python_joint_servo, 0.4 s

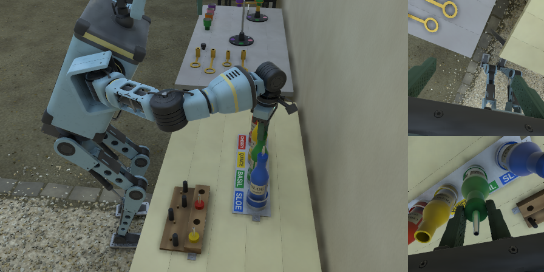R joints 131 50 -90 69 -86 101 -131, 594 -420 224, -1 -1 -100, -50 -87 1, 30. L joints 15 134 35 103 135 -92 33, 422 327 379, 0 0 -100, 0 -100 0, 110. Torso joints 374. Base. Camera 347 -1322 945, 5 78 -63, 100 -6 1
right.servo_j([2.288, 0.879, -1.574, 1.206, -1.507, 1.768, -2.290])
right.gripper.move(0.030)
left.servo_j([0.267, 2.346, 0.603, 1.802, 2.353, -1.601, 0.583])
left.gripper.move(0.110)
torso.move(0.374)
base.move(0.000, 0.000, 0.000)

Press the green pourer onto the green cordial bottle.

right.servo_j([2.245, 0.886, -1.579, 1.215, -1.517, 1.725, -2.291])
right.gripper.move(0.000)
left.servo_j([0.257, 2.355, 0.606, 1.793, 2.355, -1.599, 0.581])
